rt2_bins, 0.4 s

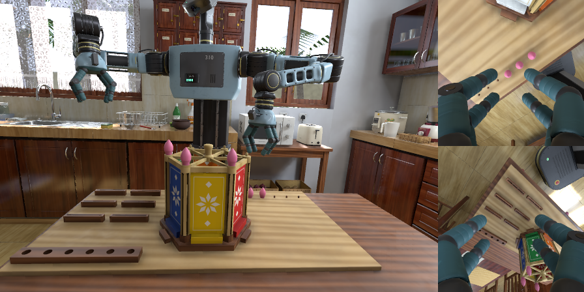R 444 -256 343, 9 14 -99, -82 57 0, 60, tips 19 -38 131, 19 38 131, -19 38 131, -19 -38 131. L 345 270 194, 7 -4 -100, -42 -91 0, 33, tips 19 24 131, 19 -25 131, -19 -24 131, -19 24 131. Base. Camera 1070 273 347, -96 -18 -20, -20 98 4

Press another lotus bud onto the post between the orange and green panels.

0 128 128 128 128 128 128 116 128 128 128 128 128 128 128 128 128 128 128 128 104 144 58 128 128 128 180 128 128 128 128 128 128 128 128 128 128 128 128 128 128 128
